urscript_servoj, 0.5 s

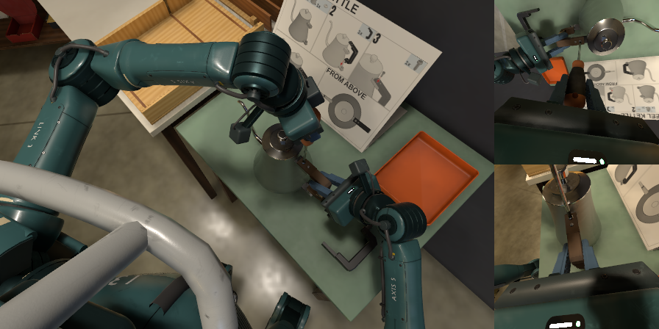R joints 9 23 -16 115 -121 73 -38, 437 -80 122, 32 72 -61, 92 -40 0, 22. L joints 90 19 -76 102 -101 87 -144, 457 -31 305, 26 -26 -93, 72 70 1, 33. Torso joints 405. Base. Camera 181 -96 782, 32 26 -91, 42 -90 -11
servoj([0.1580, 0.3956, -0.2785, 2.0014, -2.1056, 1.2803, -0.6663]) # right
rq_move(205) # right
servoj([1.5686, 0.3244, -1.3198, 1.7784, -1.7570, 1.5198, -2.5058]) # left
rq_move(179) # left
set_torso([0.405])
set_base([0.000, 0.000, 0.0000])

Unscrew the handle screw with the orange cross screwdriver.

servoj([0.1583, 0.3956, -0.2786, 2.0025, -2.1059, 1.2810, -0.6659]) # right
rq_move(255) # right
servoj([1.5783, 0.3004, -1.3292, 1.7319, -1.7180, 1.5579, -2.5269]) # left
rq_move(255) # left
set_base([0.000, 0.000, 0.0001])
